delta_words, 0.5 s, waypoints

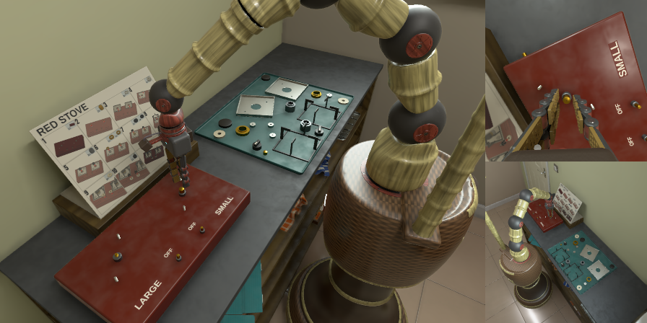R -190 681 681, 0 100 0, 60 0 -80, 25. Base. Camera 816, -1 67 74, 100 2 0

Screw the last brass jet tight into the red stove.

R right 100 up 10 away 100 ccw 41 B500500500
